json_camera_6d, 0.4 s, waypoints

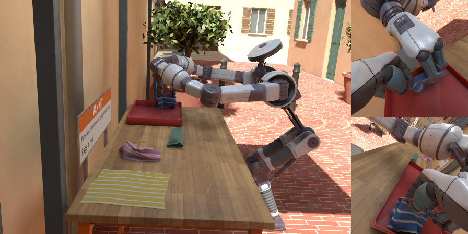R -16 -164 2512, -4 98 21, 0 21 -98, 0, tips 21 50 151, 29 69 153, 5 70 154. L -112 -167 2510, -5 95 30, -1 30 -95, 0, tips 23 -50 151, 29 -70 153, 6 -69 153. Base. Camera 1459, 4 -97 -26
{"right": {"position": [-0.016, -0.164, 2.512], "rotation": [0.999, 0.042, 0.007, -0.002, 0.209, -0.978], "gripper": 0.000, "thumb": [0.021, 0.050, 0.151], "index": [0.029, 0.069, 0.153], "middle": [0.005, 0.070, 0.154]}, "left": {"position": [-0.112, -0.167, 2.510], "rotation": [0.999, 0.050, 0.009, -0.006, 0.303, -0.953], "gripper": 0.000, "thumb": [0.023, -0.050, 0.151], "index": [0.029, -0.070, 0.153], "middle": [0.006, -0.069, 0.153]}, "base": [0.000, 0.000, 0.000]}

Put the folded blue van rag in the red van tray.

{"right": {"position": [-0.018, -0.101, 2.465], "rotation": [0.999, 0.043, 0.006, -0.003, 0.208, -0.978], "gripper": 0.000, "thumb": [0.023, 0.059, 0.148], "index": [0.029, 0.063, 0.151], "middle": [0.006, 0.067, 0.152]}, "left": {"position": [-0.114, -0.104, 2.463], "rotation": [0.999, 0.049, 0.008, -0.007, 0.303, -0.953], "gripper": 0.000, "thumb": [0.023, -0.058, 0.148], "index": [0.029, -0.062, 0.151], "middle": [0.006, -0.068, 0.153]}, "base": [0.000, 0.000, 0.000]}
